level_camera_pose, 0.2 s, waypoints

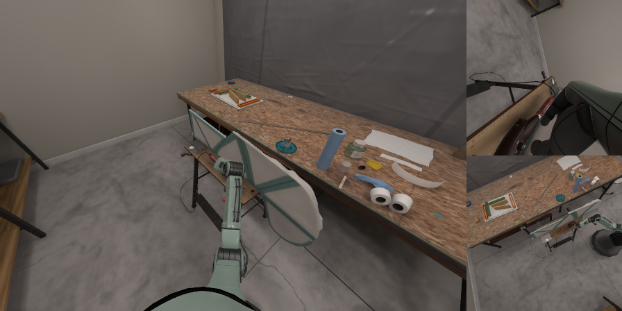R -36 684 657, 31 80 51, -83 -3 55, 16, tips 20 31 149, 20 80 150, 8 52 89, -13 48 80. Base. Head -31 40. Camera 1559, 0 65 76, 100 0 0
R491671414531580551417497555016t500500500i500500500m500500500r500500500 B500500500 E500500

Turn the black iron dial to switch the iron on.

R491671414530580552416497554018t500499500i500501500m499500501
